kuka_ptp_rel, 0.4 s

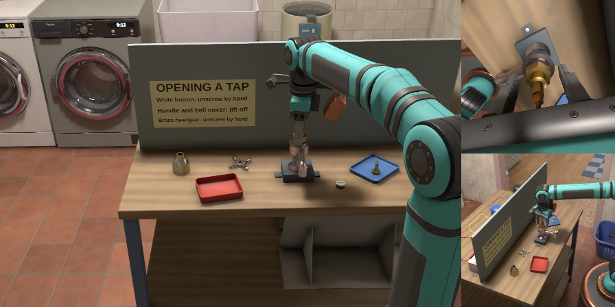R joints 8 -6 103 0 82 119, 596 -76 983, 0 0 -100, 80 -60 0, 58. Camera -412 582 1646, 78 -35 -52, -42 -91 -2

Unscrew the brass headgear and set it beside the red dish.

PTP_REL {A1 -0.07, A2 -0.02, A3 0.02, A4 -0.05, A5 -0.05, A6 6.56}
